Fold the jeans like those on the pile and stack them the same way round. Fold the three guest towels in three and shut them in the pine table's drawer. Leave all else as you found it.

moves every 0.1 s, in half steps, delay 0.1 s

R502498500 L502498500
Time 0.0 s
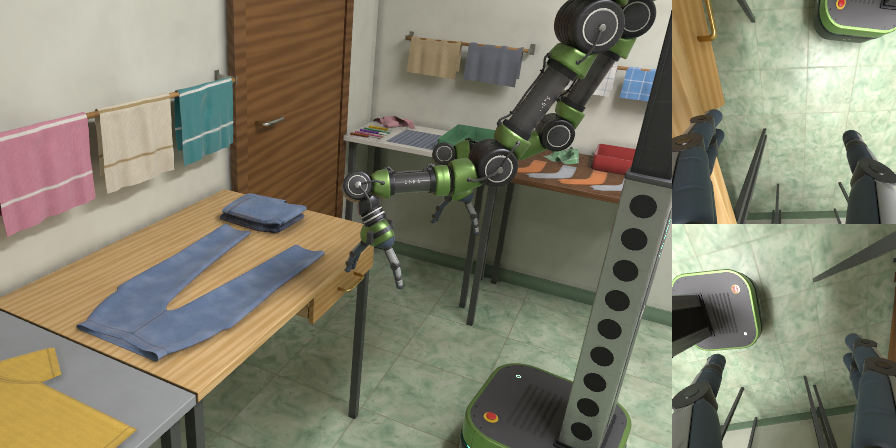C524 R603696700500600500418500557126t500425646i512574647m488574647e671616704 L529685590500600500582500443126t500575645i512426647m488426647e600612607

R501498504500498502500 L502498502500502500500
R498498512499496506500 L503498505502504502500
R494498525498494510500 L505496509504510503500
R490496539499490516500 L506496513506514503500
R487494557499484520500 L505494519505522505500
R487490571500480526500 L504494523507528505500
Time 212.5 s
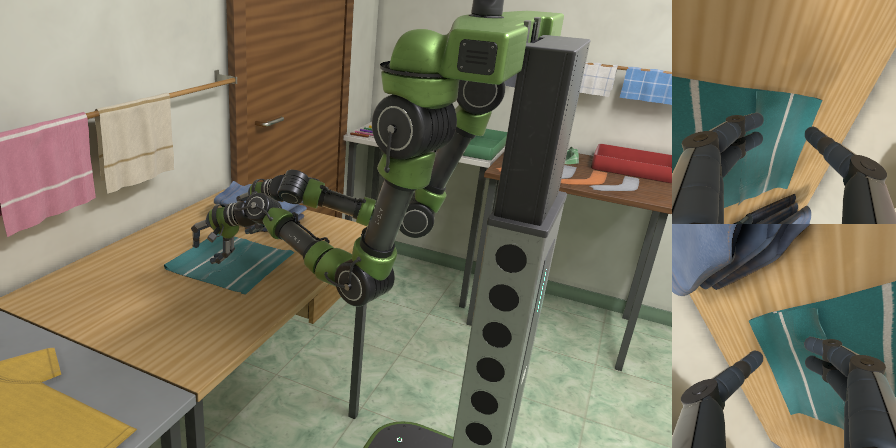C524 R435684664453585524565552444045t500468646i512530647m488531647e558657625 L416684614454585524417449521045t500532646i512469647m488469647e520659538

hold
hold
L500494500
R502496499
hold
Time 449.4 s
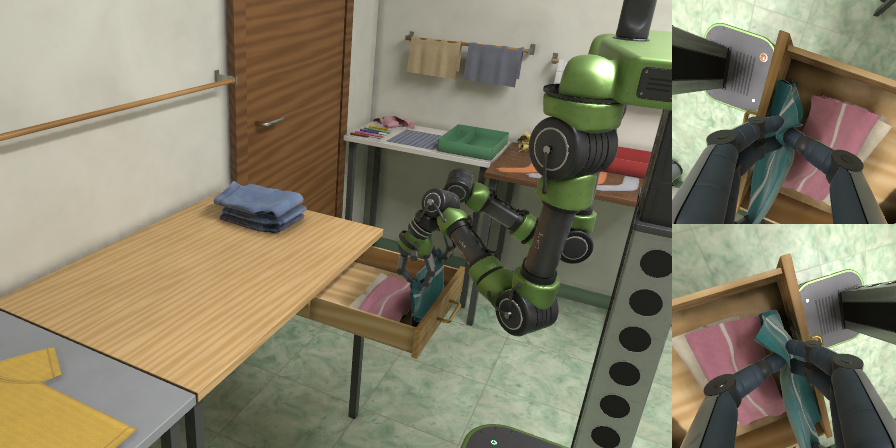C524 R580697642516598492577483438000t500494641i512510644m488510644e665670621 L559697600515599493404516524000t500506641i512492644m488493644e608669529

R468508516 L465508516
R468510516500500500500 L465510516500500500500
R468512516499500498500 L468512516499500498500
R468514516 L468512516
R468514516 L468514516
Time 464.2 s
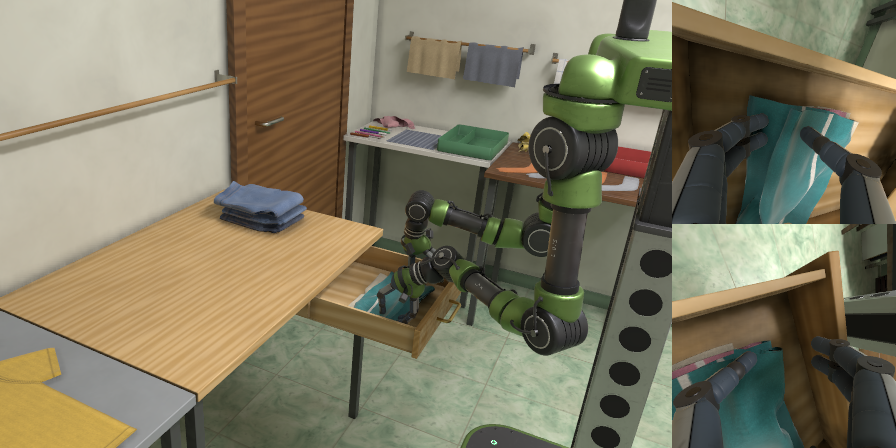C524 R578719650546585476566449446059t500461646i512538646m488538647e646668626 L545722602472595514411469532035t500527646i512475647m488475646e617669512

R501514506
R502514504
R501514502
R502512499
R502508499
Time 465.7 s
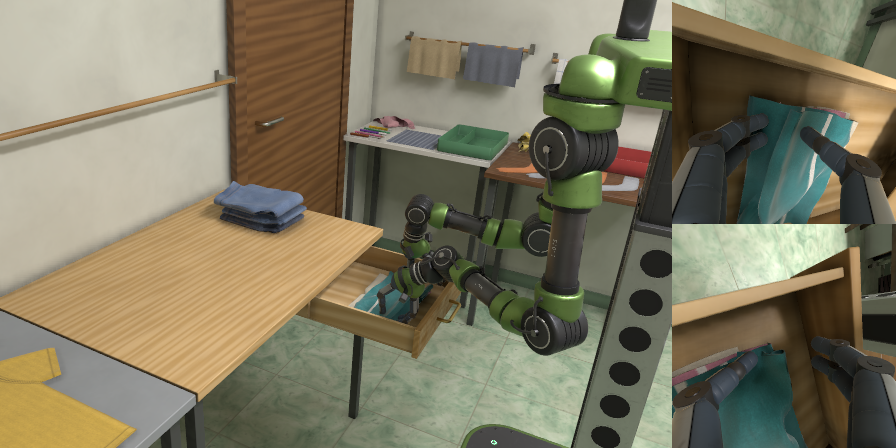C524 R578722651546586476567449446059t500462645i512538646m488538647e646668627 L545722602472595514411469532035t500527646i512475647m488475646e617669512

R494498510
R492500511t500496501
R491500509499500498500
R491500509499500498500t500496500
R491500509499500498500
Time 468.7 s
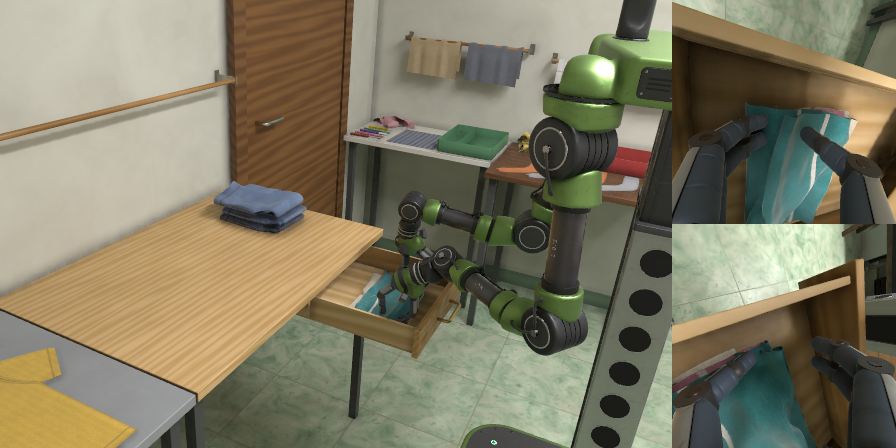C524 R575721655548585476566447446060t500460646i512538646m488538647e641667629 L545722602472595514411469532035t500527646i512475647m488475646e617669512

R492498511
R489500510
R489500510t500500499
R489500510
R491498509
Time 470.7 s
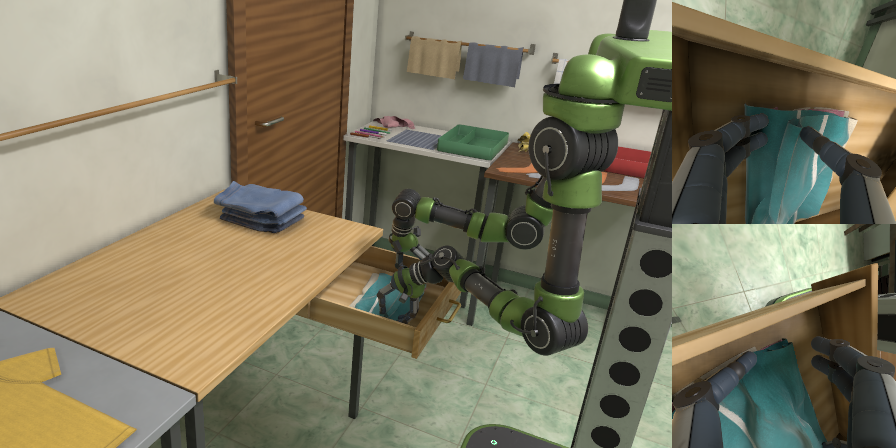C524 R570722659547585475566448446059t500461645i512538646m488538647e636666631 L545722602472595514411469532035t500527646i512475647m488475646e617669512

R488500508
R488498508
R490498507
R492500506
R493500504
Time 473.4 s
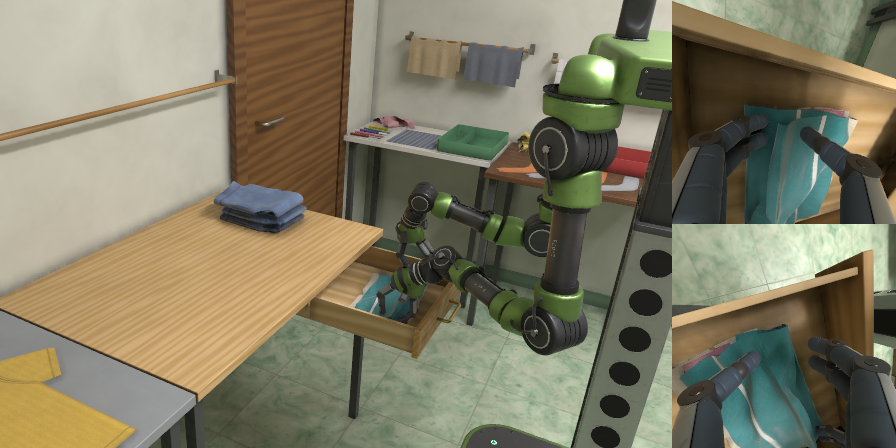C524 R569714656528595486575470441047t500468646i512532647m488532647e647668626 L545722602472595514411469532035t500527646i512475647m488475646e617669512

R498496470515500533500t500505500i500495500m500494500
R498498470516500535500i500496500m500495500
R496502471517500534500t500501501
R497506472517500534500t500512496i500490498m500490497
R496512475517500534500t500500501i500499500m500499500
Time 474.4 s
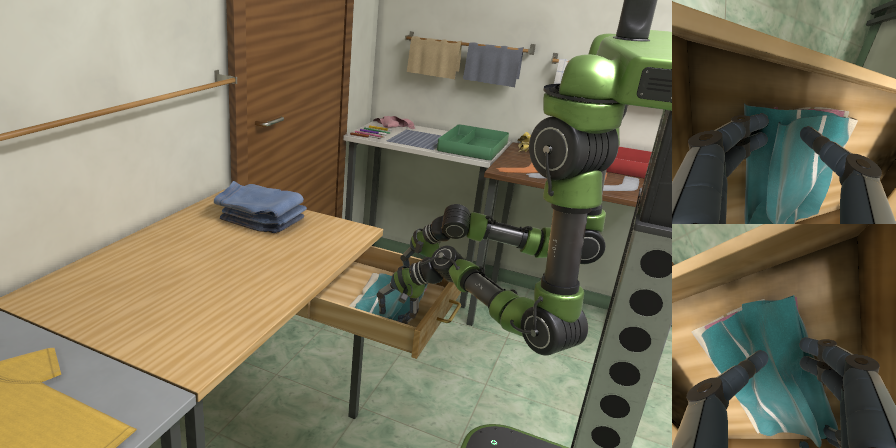C524 R566717647486599507578515440034t500474646i512525647m488525647e672669620 L545722602472595514411469532035t500527646i512475647m488475646e617669512

R501502497502500504500
hold
hold
R502502499498500496500t500498500i500502500m500502500 L504496503499500498500t500499500i500501500
R503506501496498493500 L505494504496500493500
R501514502494498488500t500498500 L505492509495500489500
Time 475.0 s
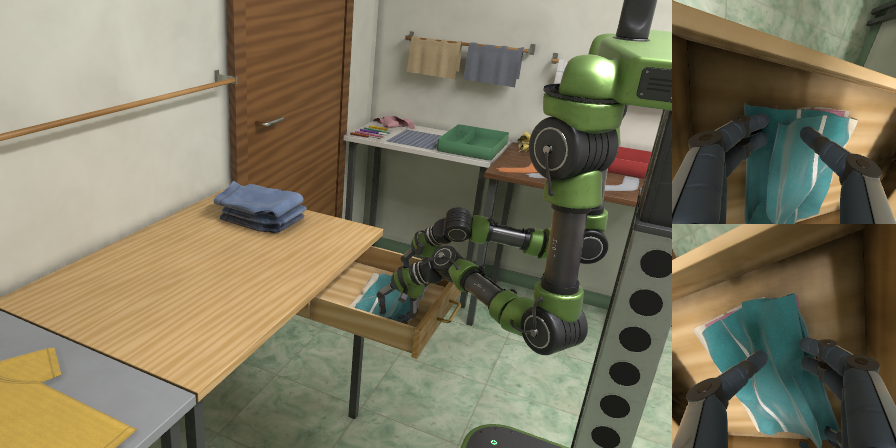C524 R566718646485598508578517440036t500473646i512526647m488526647e674669620 L545722602473595514410470532034t500526646i512475647m488475646e617669513

R502518504492496484500 L505494513493500486500
R502520504492498479500 L503496514491500482500
R501520502491498478500 L501498515491500482500
R500518500489498479500 L501500515491500482500
R498516501489498479500 L501504515492500484500
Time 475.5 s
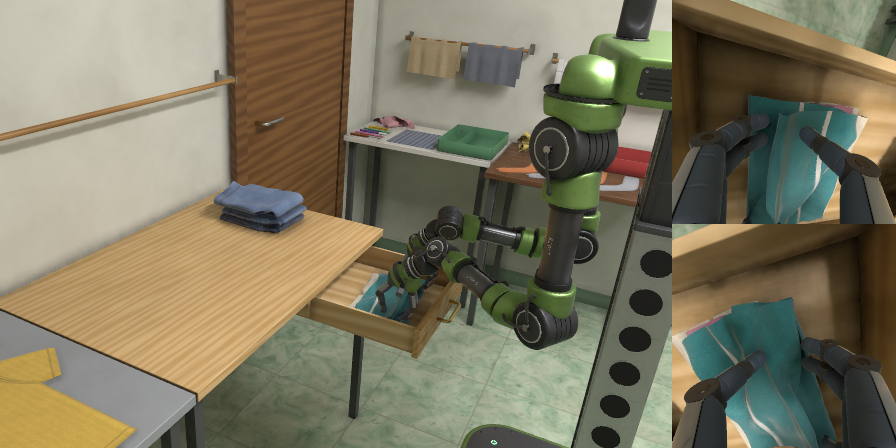C524 R566722647497600502580504441039t500472646i512527647m488527647e668669620 L546722604483598508408481533033t500526646i512476647m488475646e614670518

R500514500491500482500 L502506513493500486500
R498510501493500486500 L500506509495500489500
L500504504496500493500
R499502498497500495500
hold
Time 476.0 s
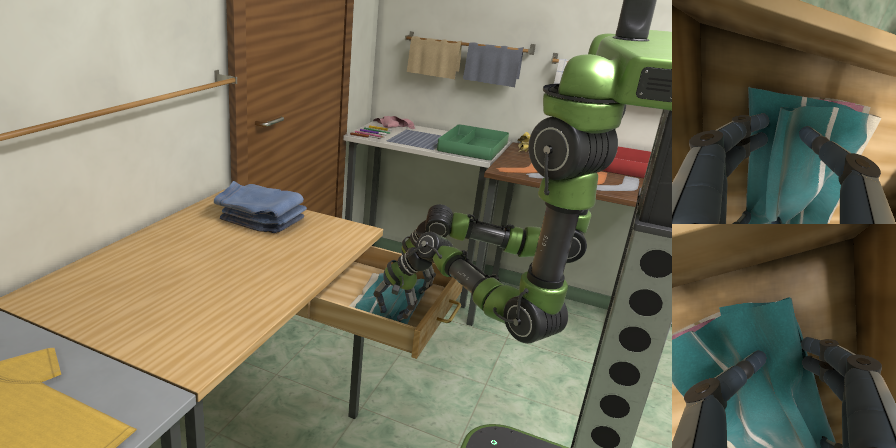C524 R566724647507600497580492441038t500472645i512527647m488527647e661670621 L546723607491599504407490534033t500526646i512476647m488475646e611670523

hold
R502500499
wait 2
Rt500499500
Rt500501500i500499500 Lt500497500i500503500m500503500
R504500498t500508498i500493498m500493498 L502500499499500498500t500493498i500505499m500504499
R505500497t500517494i500486496m500486496 L500502500499502494500t500497500i500503500m500503500
R507500496t500526489i500479493m500479493 L498502501t500499500i500501500m500501500
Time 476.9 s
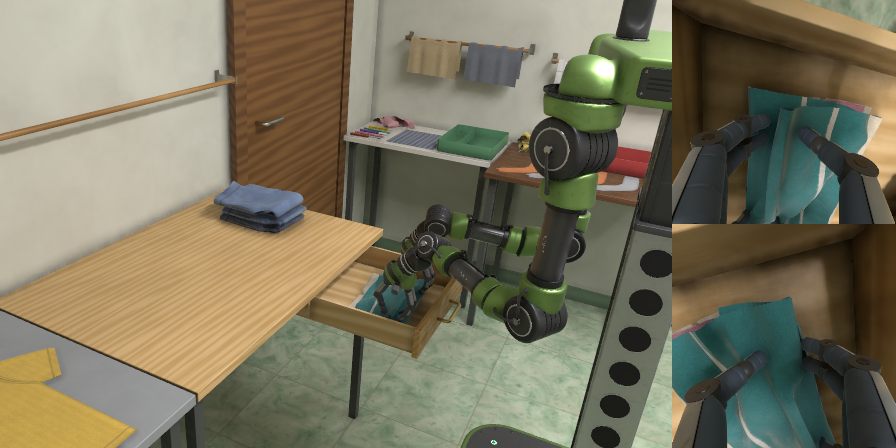C524 R566724647508600496580491441035t500474645i512526647m488526646e661670622 L546723607491600504406491534029t500523645i512478646m488477646e611670524

R507500496t500524490i500480494m500480494 L498502501497500495500t500493498i500506499m500506499
R507498496t500516493i500485495m500485495 Lt500498500i500503500m500502500
R507498496499500498500t500510497i500488496m500489497 L500500500500500500500t500497501i500504501m500504501
R506498495t500511497i500488496m500489497 L500500500502500504500t500498502i500503501m500503501
R504496495 L500500500503500505500m500504500
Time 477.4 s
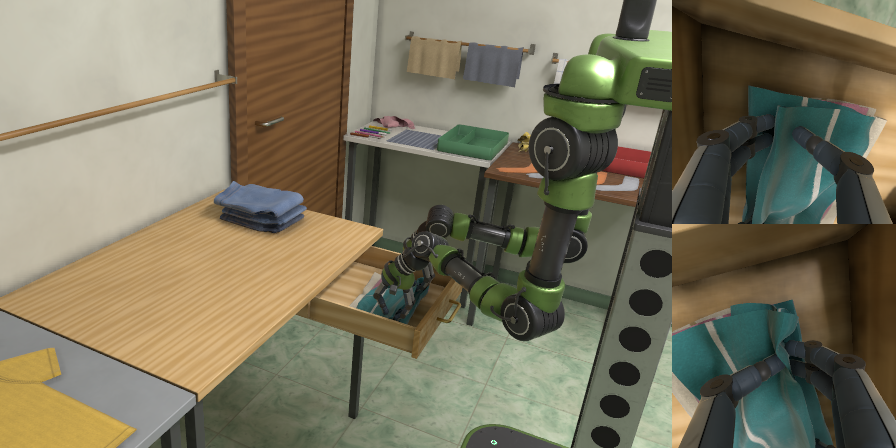C524 R567724646508600496580491441000t500495638i512509643m488509642e662670621 L545723607495600503406494535020t500518645i512482646m488481646e610670525

Rt500509497i500489496 Lt500494497i500506498m500505498
R504498498t500506498i500491497m500492497 Lt500484493i500514495m500513496
Rt500501501i500495499m500495499 L502498499t500481491i500516494m500515495
Rt500498502i500497499m500498500 Lt500488495i500510496m500510497
Rt500497503i500499500m500499501 Lt500495499i500504499m500505499
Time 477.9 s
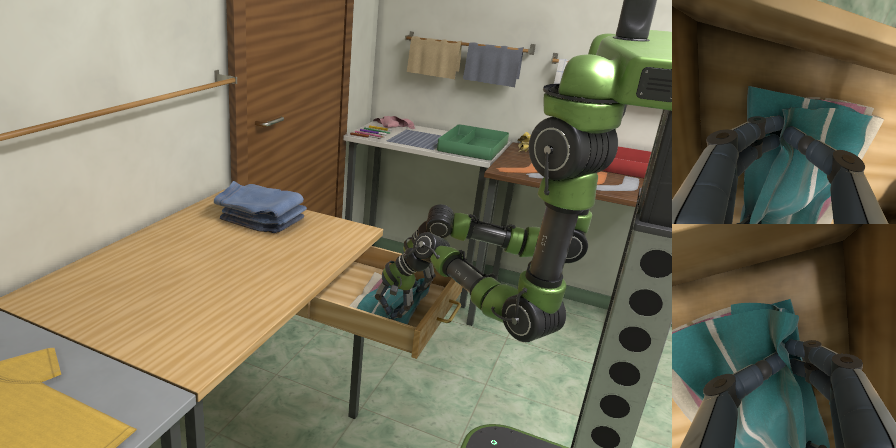C524 R568724646509600496580490441000t500495640i512510645m488510644e662670621 L545723607492600504407492534000t500507642i512493644m488490645e610670525

Rt500496503m500500501 Lt500498500i500502500m500503499
Rt500496502i500501501m500501501 Lt500500501i500500501m500501500
Rt500497502 Lt500501501
Rm500501501 Lt500502501i500500501m500500501
Rt500498501i500501501m500502501
Lt500502501i500499500m500499500
hold
Li500499500
hold
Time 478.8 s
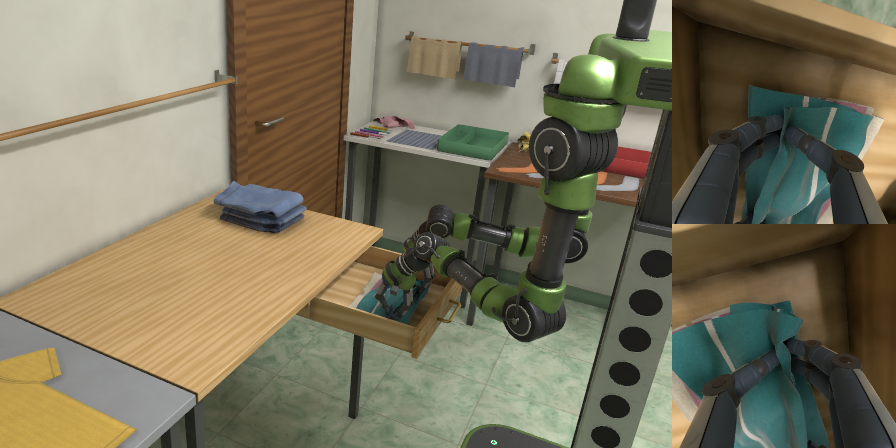C524 R568724646509600496580490441006t500488645i512511646m488512646e662670621 L545723607492600504406492534004t500511644i512491646m488488646e610670525

Lm500500501
Rt500506498i500495498m500495498 Lt500494498i500505499m500505499
Rt500515493i500488495m500488495 Lt500485493i500512495m500512495
Rt500523487i500481491m500481491 Lt500477487i500519491m500519491
Rt500521487i500482491m500483491 Lt500478486i500518490m500520490
Rt500520489 Li500518491m500519491
Rt500519489m500484492 Lt500479487
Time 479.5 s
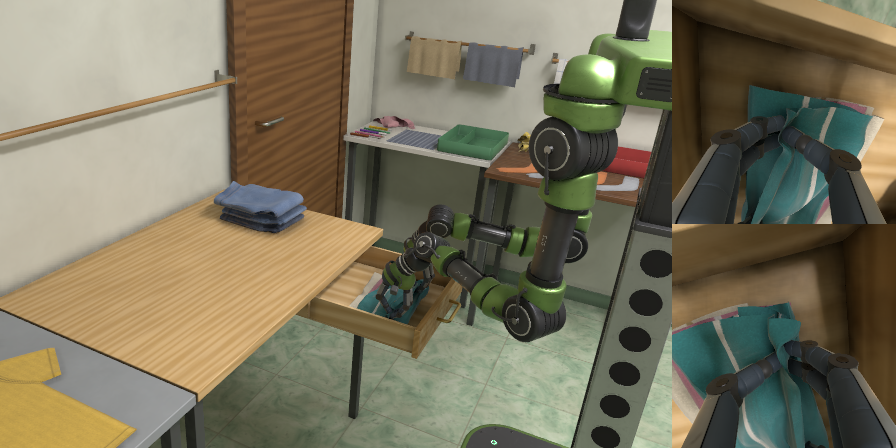C524 R568724646509600496580490441000t500494642i512506645m488507644e662670621 L545723607492600504407491534000t500507643i512494645m488491645e610670525

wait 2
R502494499 L500496500
R500490500501500502500 L499492498
R498484501502500504500 L499486498501498502500
R498478501503502505500 L499480498
R496472502505502509500 L497474499502496504500
R493466504505502511500 L496468500
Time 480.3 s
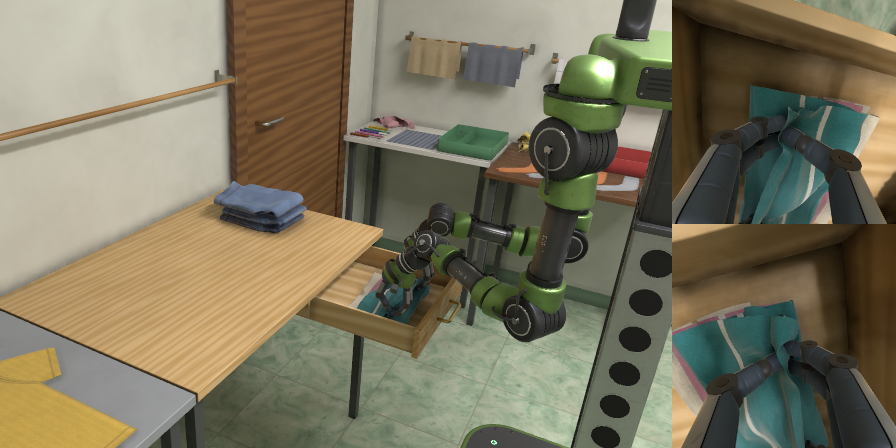C524 R567722646507600496580492441000t500495642i512506645m488507644e662670621 L545722607492600504406491534000t500506643i512494645m488491645e610670525

R488462508506502512500 L492462502504496503500
R485460510506502512500 L488460504505496504500
R481458512506502512500 L485458505505496506500
R480460513505500511500 L484458508504498507500
R476460515506500512500 L481460507504498507500
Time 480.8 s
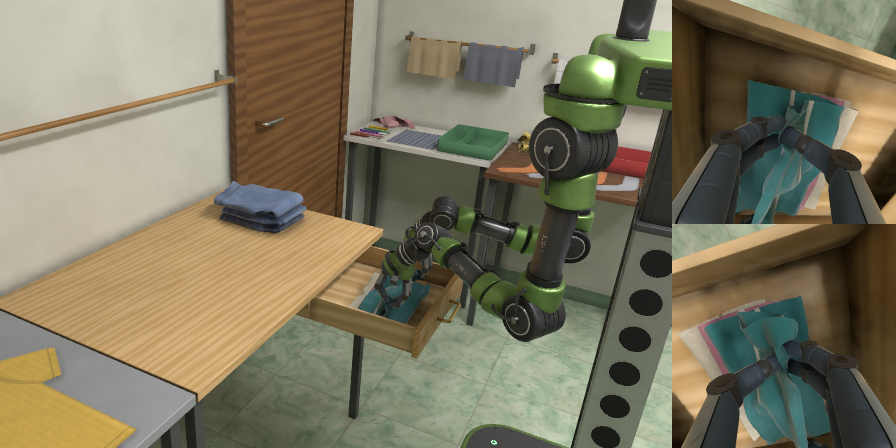C524 R565715648500600500580500440000t500495642i512506645m488507644e663670621 L543715608489599506406488531000t500506643i512494645m488491645e610670525

R474462515506500512500 L479460508504496507500
R472462516506502512500 L478462509504496507500
R470464515506502512500 L478462509505496509500
R470466515506502512500 L476464510505496509500
R470468515505502511500 L476464510
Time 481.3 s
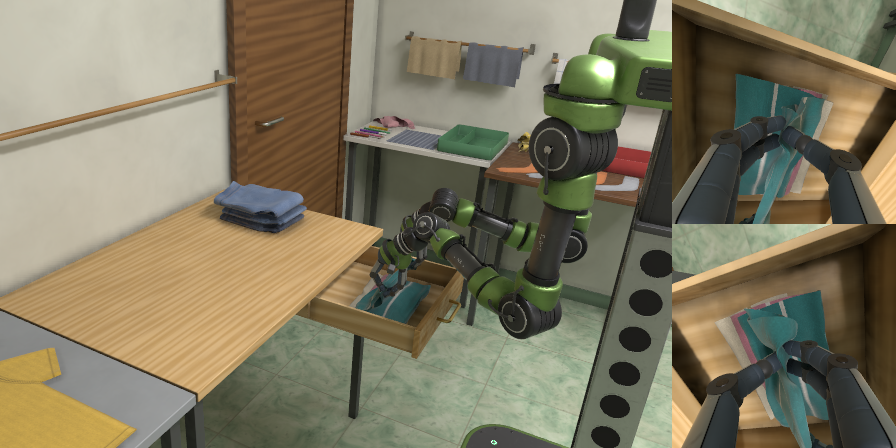C524 R559708651491600504579510439000t500495642i512506644m488507644e661670621 L539707610484598508406482529000t500506643i512494645m488491645e609670527

R469468518505502511500 L474466511504498507500
R467470519506502512500 L474468511504498507500
R465474520506502512500 L472472512505496509500
R464478518506502512500 L471472513506496508500
R463480519505502511500 L469476514505496506500
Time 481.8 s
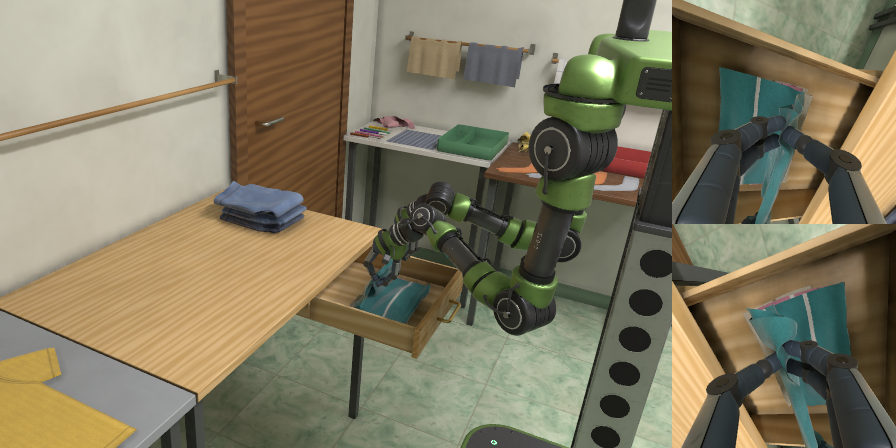C524 R552702654484598508577518439000t500495642i512506645m488507644e657670622 L533701612479597511406477527000t500506643i512494645m488490646e607669530

R461482520505500511500 L471478513505498504500
R464486521505500509500 L471482513503498505500
R465488520505500509500 L473484514503498505500
R471492517504500507500 L479488511
R475494513504500507500 L481490507502498504500
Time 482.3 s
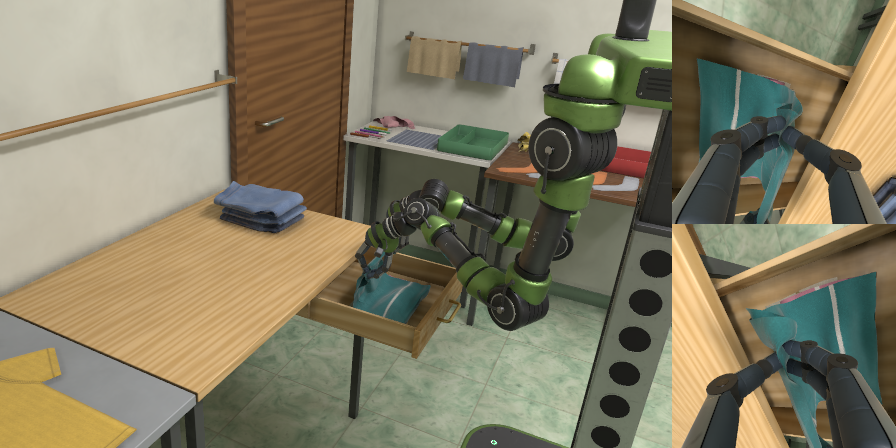C524 R544699658477597512575525439000t500495642i512506645m488507644e653669623 L527697616475596513407473525000t500506643i512494645m488490646e604669534

R482496509 L487492505
R488496506 L490494503
hold
L497498499
hold
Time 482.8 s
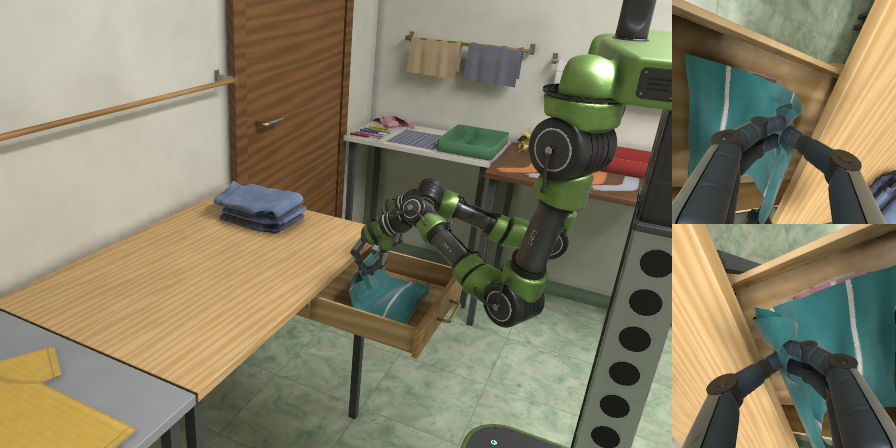C524 R540698660474596513575528440000t500495642i512506645m488507644e650669624 L524695617474596513407471524000t500506643i512494645m488490646e602668536

hold
hold
hold
hold
hold
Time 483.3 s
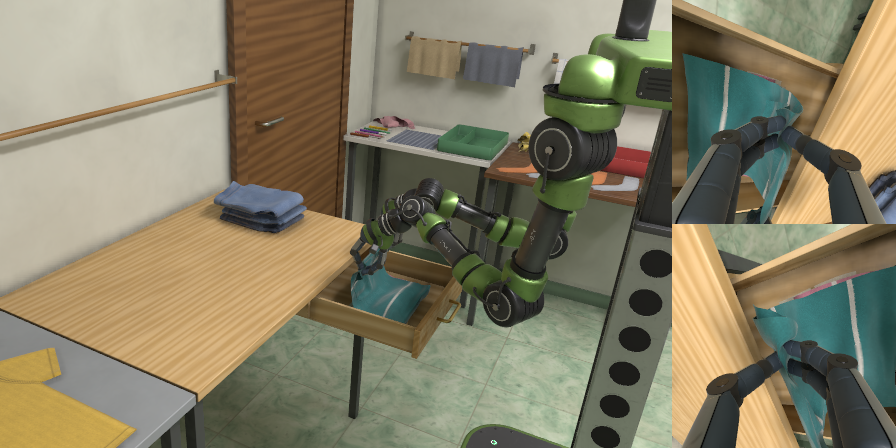C524 R540698661474596513575528440000t500495642i512506645m488507644e650669624 L524695617474596513407471524000t500506642i512494645m488491646e602668536

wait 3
R504498498 L505498497
R507498496501500502500 L509496495
R512496494 L514492493501500502500
R521496492502500504500 L520490490
R526496489 L525490487502500504500
R532498484502502504500 L533492485
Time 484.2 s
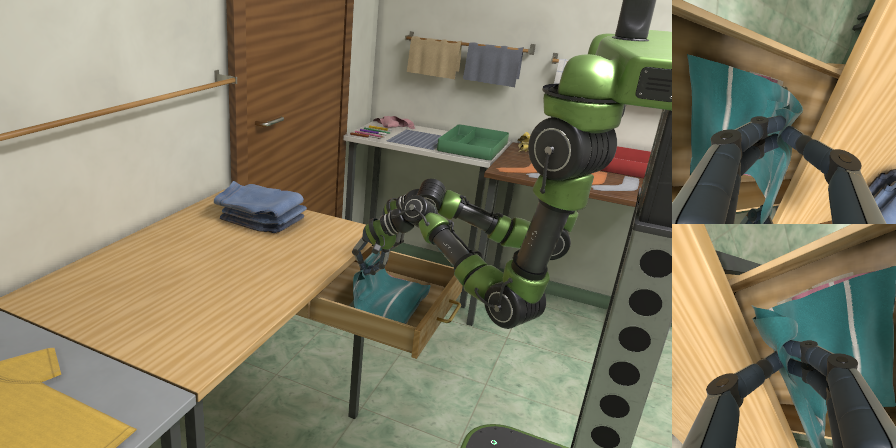C524 R541698660473595513574529440000t500495642i512506645m488507644e652669624 L526695616473595514407471524000t500506642i512494645m488491646e603669535

R536504482503502505500 L537500481503500505500
R537512481503500505500 L539510480
R537522481504500507500 L539520480503502505500
R537528481504500507500 L537528481503502505500
R536532482 L536532482
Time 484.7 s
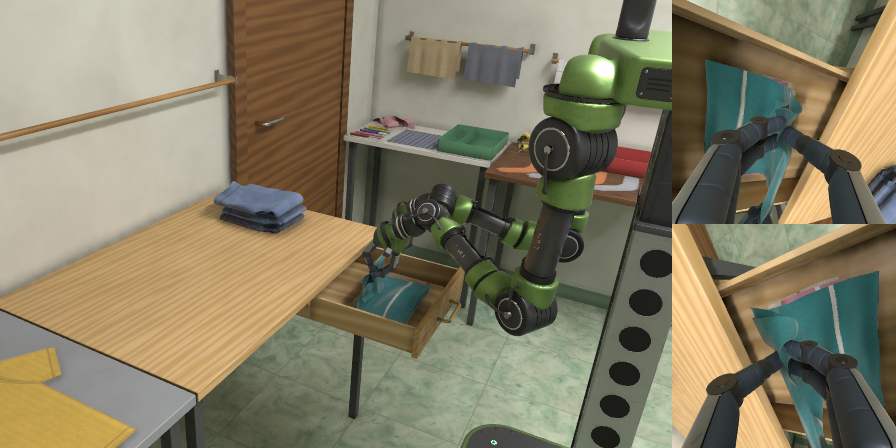C524 R548699657470594515573533440000t500495642i512506645m488507644e661670622 L532695613471594515408468523000t500506642i512494645m488491646e608669529

R534532483503500505500 L534534483502502504500
R534532483503500505500 L534536483502502504500
R532532484503500505500 L534538483
R532532484503500505500 L531538482502502504500
R530532485 L529538483
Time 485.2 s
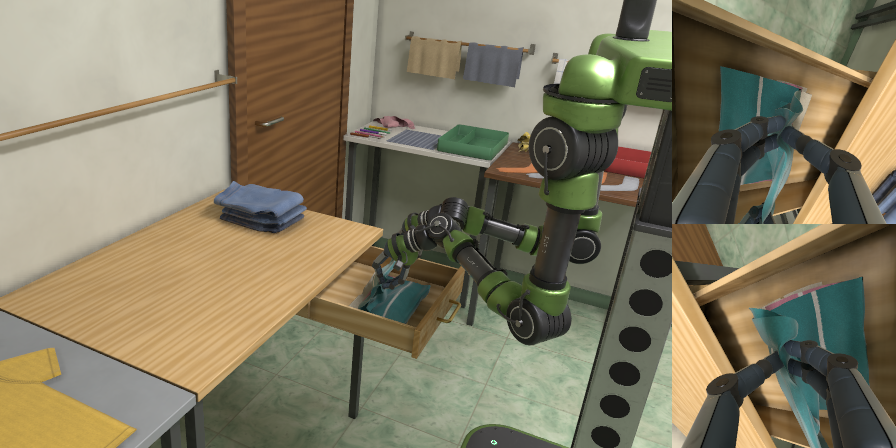C524 R554706653467593517572537441000t500495642i512506645m488507644e671669620 L539702610468593516410465524000t500506642i512494645m488491645e612670521

R530532485503500505500 L529538483502502504500
R530534485 L530540485
R530534485503500505500 L528540485500502504500
R528534485 L528542485
R528536485502500504500 L528540485502502504500
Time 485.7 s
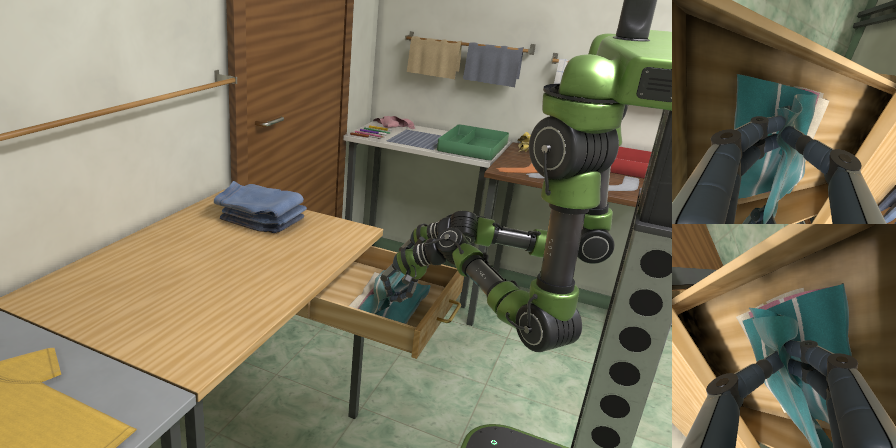C524 R560712650464591518570540441000t500495642i512506645m488507644e678668619 L545710607466593517411463525000t500506642i512494645m488491645e615669514

R528534485502500504500 L528540485502502504500
R527532486502500504500 L526538485
R525530487502500504500 L523536488
R520526490502500504500 L520530490501502502500
R516522492 L515526490
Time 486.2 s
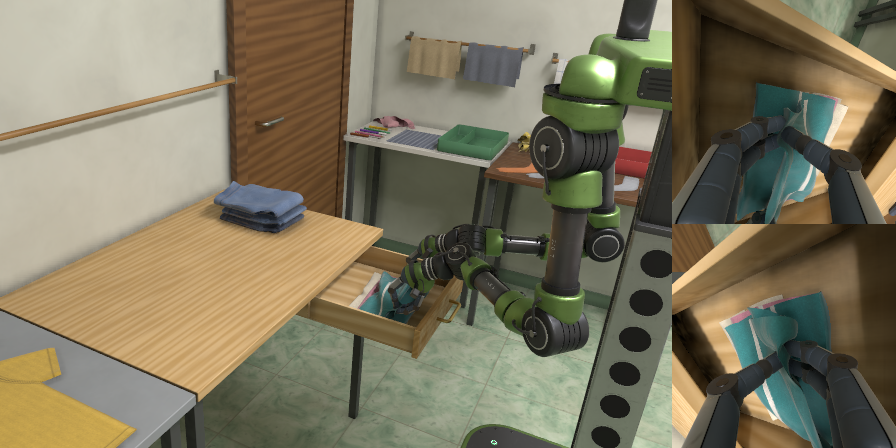C524 R565719648462590520569542442000t500495642i512506645m488507644e684667620 L550718605464592518412461526000t500506642i512494645m488492645e617669510

R512516494501500502500 L512518492501500502500
R509512495 L511514495501500502500
L507508496
hold
hold
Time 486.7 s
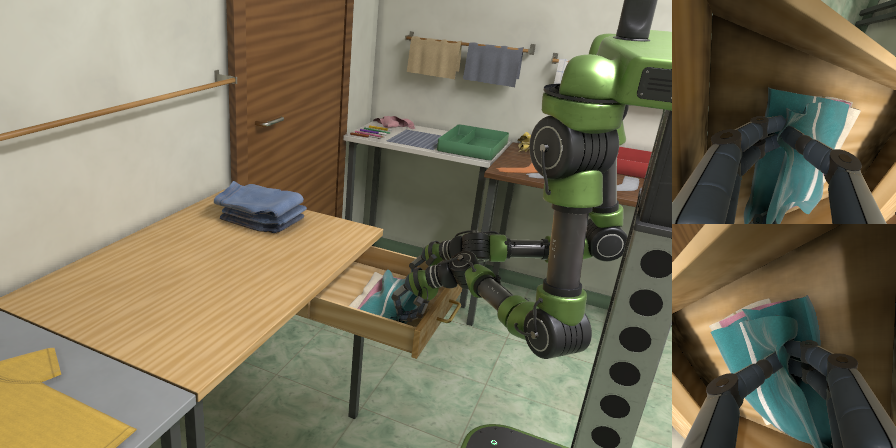C524 R567723646460590520569543442000t500495642i512506645m488507644e687666620 L552722603464591519412460526000t500506642i512494645m488492645e617668508

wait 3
R500498500
R496494502501500502500
R490492503
R487490505
R482492505501500502500
R482496505
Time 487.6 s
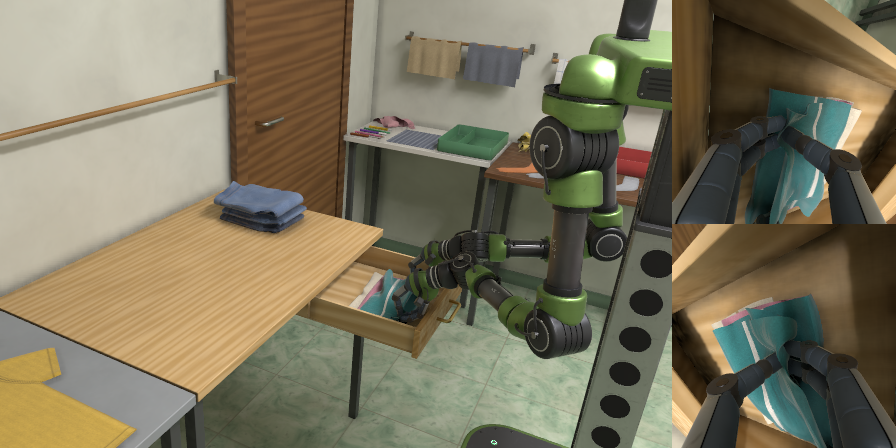C524 R566722647460589520569544442000t500495642i512506645m488507644e686667620 L552723603464591519412459526000t500506642i512494645m488492645e617668507

R479500504501500502500
R481504503
R484504504501500502500
R487504502i500484492
R489498505500500500500t500512494i500489495m500490496
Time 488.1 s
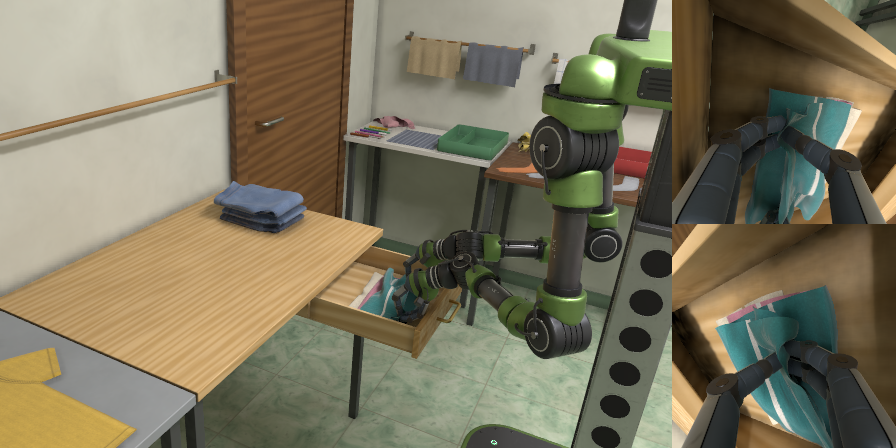C524 R562722648459589521568545442000t500495642i512506645m488507644e682667620 L552723603464591519412459526000t500506642i512494645m488492645e617668507

R490494507498500496500t500499500i500500499m500501500
R494492505496500493500t500486504i500512502m500512502
R501494502495500489500t500488504i500510502m500509502
R506496499494500488500t500482503i500516502m500515502 Lt500480488
R511496495493500486500t500493501i500506501m500506501
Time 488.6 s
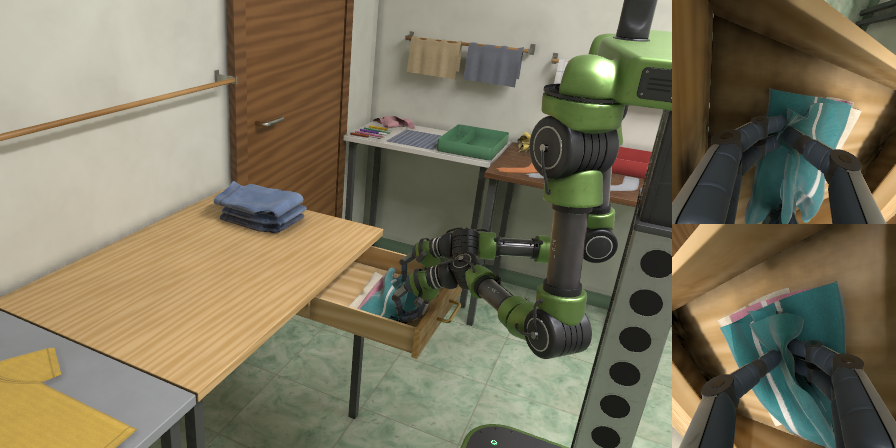C524 R561722649462590520570542442011t500486645i512514646m488514646e680668620 L552723603464591519412459526000t500506642i512494645m488493645e617668507

R513496491492500484500t500493500i500507500m500507500
R515498490491500482500
R517498489491500482500
R517498489490500480500
R514494488491500482500
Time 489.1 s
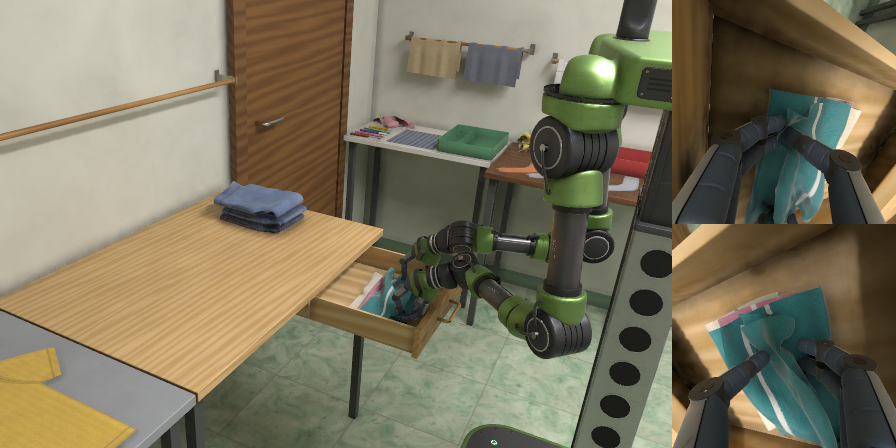C524 R563721647472595514573531440031t500475645i512523646m488523646e678668620 L552723603464591519412459526000t500506642i512494645m488493645e617668507

R512490489491498482500
R510486493492498484500
R506480499493500486500
R495476516492506484500
R482476534489514483500
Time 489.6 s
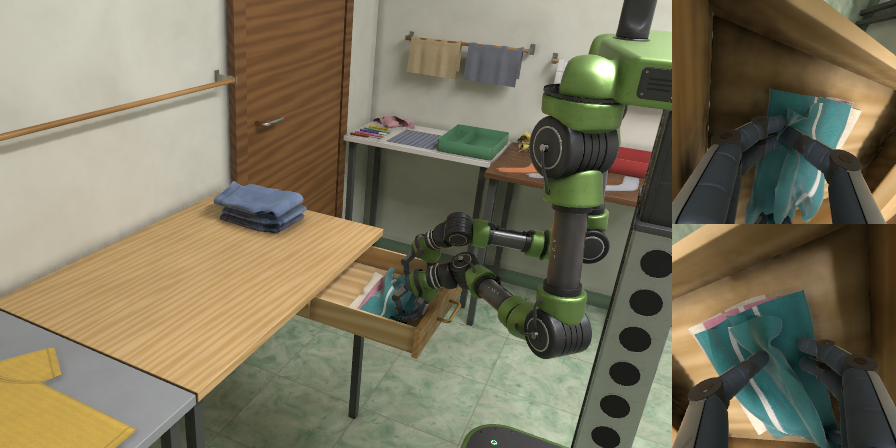C524 R566720646483598508577518439032t500475645i512524646m488524646e674669620 L552723603464591519412459526000t500506642i512494645m488493645e617668507

R480482548488518481500
R483492554488520481500
R491502547491518482500
R497508538493514486500
R500506522495510491500
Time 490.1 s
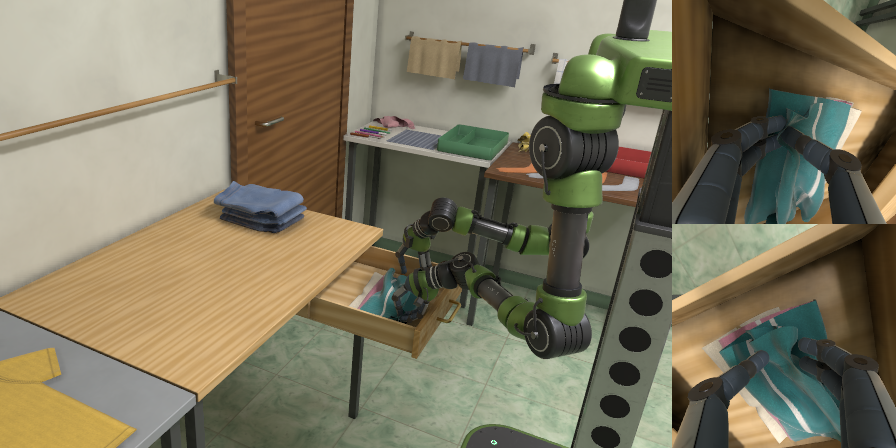C524 R563717654496600502571504430032t500475645i512524646m488524646e662670621 L552723603464591519412460526000t500506642i512494645m488493645e617668507

hold
hold
hold
hold
R505496497501500502500
R509492495
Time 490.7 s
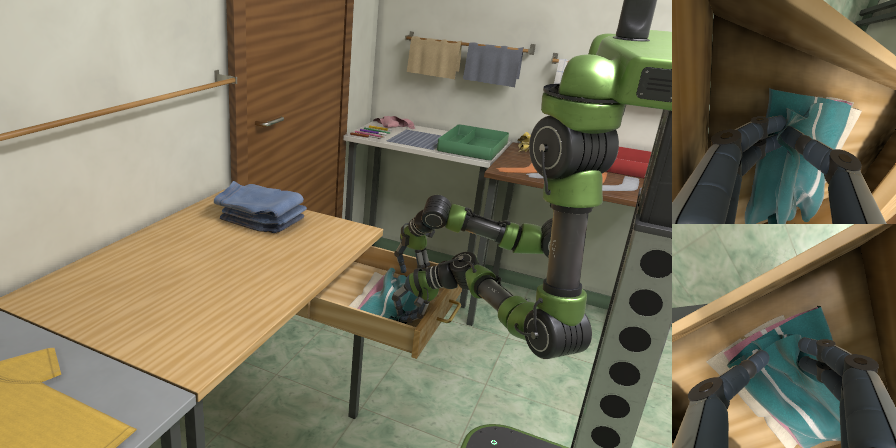C524 R563718657500600500568500427032t500475645i512524646m488524646e658670622 L552723603464591519412459526000t500506642i512494645m488493645e617668507

R512484494502500504500
R512476494
R508470498503502501500t500505498i500496499m500496499
R504470503501504497500t500503500i500497500m500497500
R495474507496508493500t500505499i500496499m500496499
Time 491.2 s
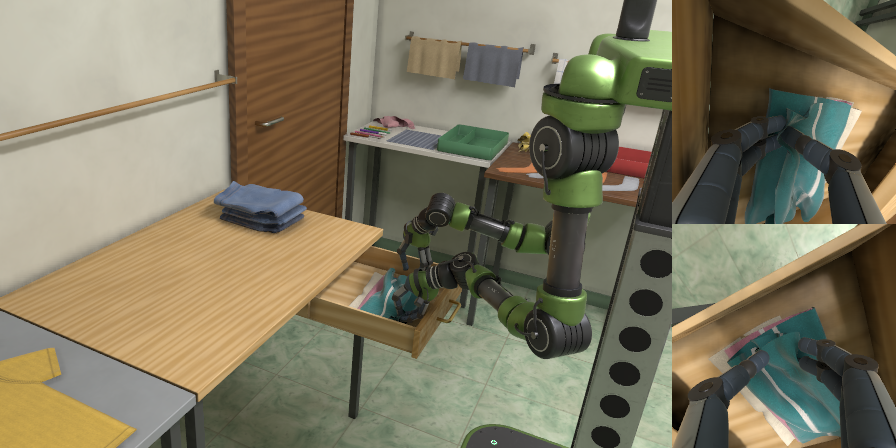C524 R564715656498600501568502426030t500476645i512523646m488523646e660670622 L552722603463591519412459526000t500506642i512494645m488493645e617668507

R488478513494510488500t500512496i500491497m500491497
R485484514493510486500t500500501i500499500m500500501
R486488512494508488500t500507498i500494499m500494499
R490494507t500496503i500501502m500501502
Rt500505499i500496500m500496499
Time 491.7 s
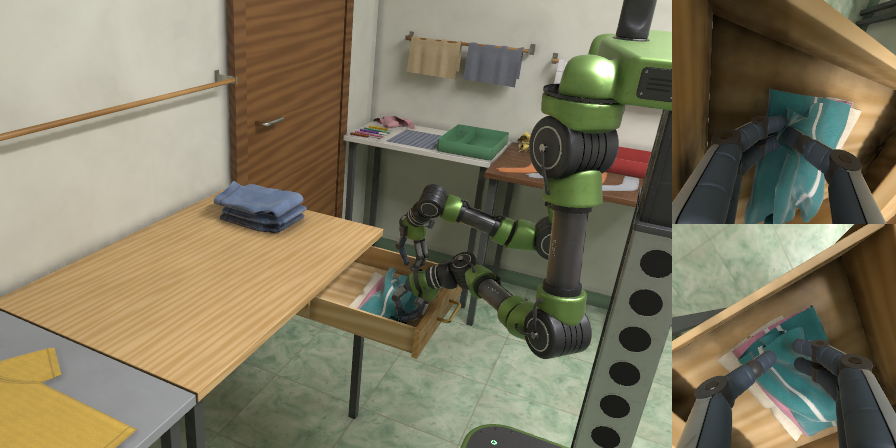C524 R563711658505600497563495423017t500483644i512517645m488518646e653669624 L552723603464591519412460526000t500506642i512494645m488493645e617668507

Rt500496502i500502501m500502501
Ri500502501
hold
hold
R501502502500500496500t500498500i500502500m500502500
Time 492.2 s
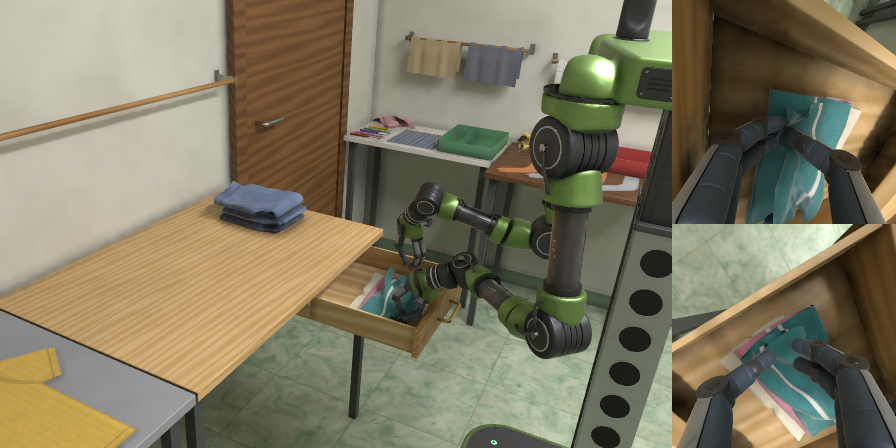C524 R562711659507600497562493422019t500481645i512517646m488517646e651669624 L552722603463591519412459526000t500506642i512494645m488493645e617668507

R499506503500502491500t500498500i500502500
R498512505498502483500
R499518507495504478500
R497524508495504473500
R496526506494504471500
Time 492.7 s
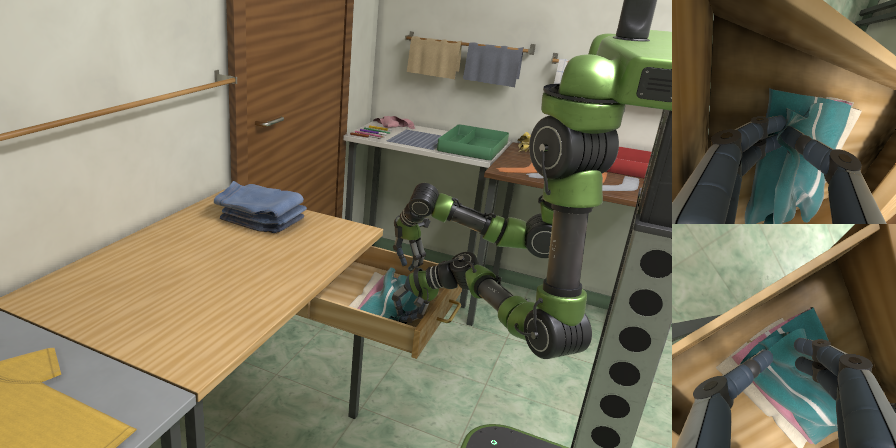C524 R562713659514599495561488422023t500479646i512519647m488519646e647668625 L552723603463591519412459526000t500506642i512494645m488493645e617668507

R496526505495502473500
R496528502496500475500
R498528501497500477500
R498528501498498479500
R499526498498498483500
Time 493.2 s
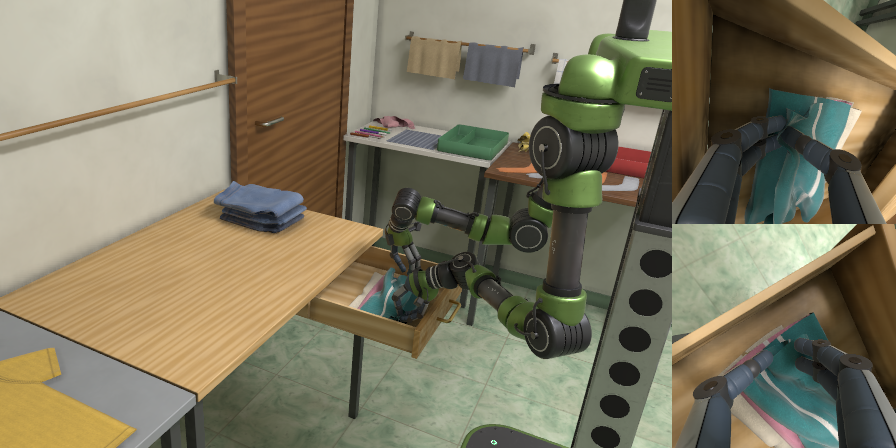C524 R561718660532594492556474421023t500479646i512520647m488519646e636666628 L552723603464591519412459526000t500506642i512494645m488493645e617668507

R499526494499496489500
R498524492500494496500
R499522489500494500500
R498518492
R499514494
